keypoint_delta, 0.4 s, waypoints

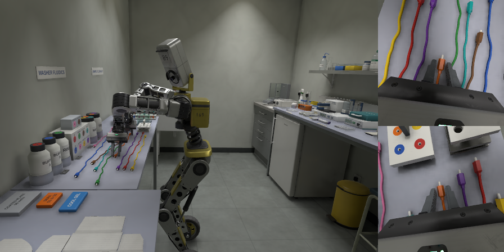R -424 473 1647, -5 82 57, 100 0 9, 24. L -396 473 1216, 4 82 -57, -100 0 -7, 24. Base. Camera 489, 1 24 97, 100 -3 0

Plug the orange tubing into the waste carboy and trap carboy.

R501501501522502500475502496 L500502499524501501476501498 B500500500
